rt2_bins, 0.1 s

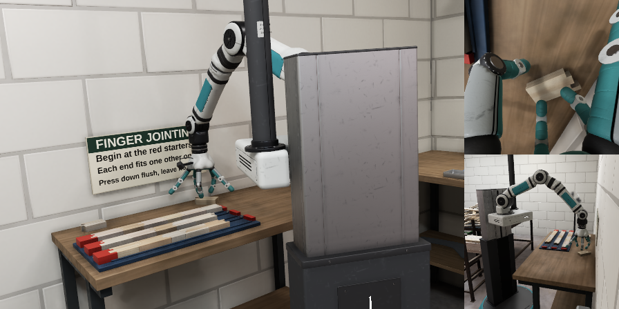R 616 273 54, 0 0 -100, 96 -29 0, 60, tips 0 -38 147, 112 -37 130, 22 31 147, -22 30 147, -113 -37 129. Base. Camera -995 413 439, 98 -16 -15, -17 -98 -7

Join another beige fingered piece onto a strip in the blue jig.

0 134 125 128 128 128 119 158 128 128 128 128 128 128 128 128 128 128 128 128 128 128 128 128 128 128
